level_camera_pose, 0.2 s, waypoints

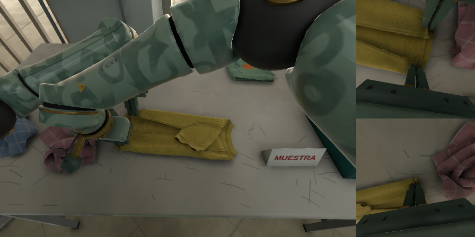R -159 392 230, 3 97 26, -99 0 12, 4. L -140 393 336, -2 99 -17, -99 0 13, 5. Base. Head 0 52. Camera 410, 0 79 62, 100 0 0
R460598307503597526401500512004 L465598334498599483401500513005 B500500500 E500500

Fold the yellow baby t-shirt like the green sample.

R461599308503597526401500512003 L466599334498599483401500513004
